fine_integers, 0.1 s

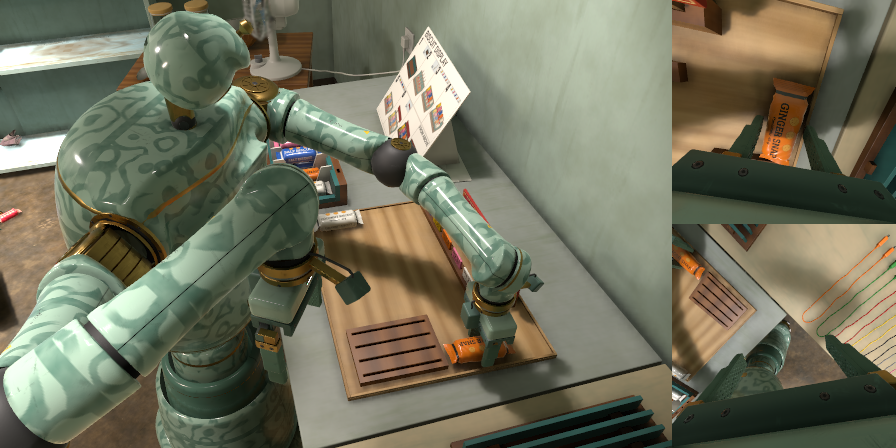R 370 -244 314, 0 0 -100, 0 -100 0, 110. L 608 16 36, 0 -1 -100, 47 -88 1, 56. Base. Camera 557 -592 838, -26 70 -66, 95 32 -3
37032,-24403,31395,31414,3,-21,11000,60784,1565,3567,30414,7557,43,5633,0,0,0

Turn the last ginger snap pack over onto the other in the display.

37037,-24403,31389,31413,3,-15,11000,60778,1470,3605,30414,7558,45,3933,26,10,-2
